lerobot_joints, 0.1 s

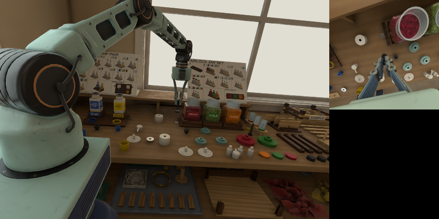R joints 21 56 -20 55 16 71 -38, 597 -330 1029, -1 -1 -100, 0 -100 1, 8. Torso joints 443. Base. Camera -255 -218 1289, 94 -4 -35, -2 -100 8
{"j1.pos": 21.1, "j2.pos": 56.4, "j3.pos": -19.5, "j4.pos": 54.7, "j5.pos": 16.4, "j6.pos": 71.3, "j7.pos": -37.5, "grip.pos": 6, "t1.pos": 443.4, "forward.pos": 0.0, "left.pos": 0.0, "turn_left.pos": 0.0}

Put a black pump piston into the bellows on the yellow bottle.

{"j1.pos": 15.3, "j2.pos": 52.7, "j3.pos": -19.4, "j4.pos": 59.1, "j5.pos": 15.7, "j6.pos": 71.0, "j7.pos": -32.6, "grip.pos": 0, "t1.pos": 443.4, "forward.pos": -0.1, "left.pos": -0.2, "turn_left.pos": 0.0}
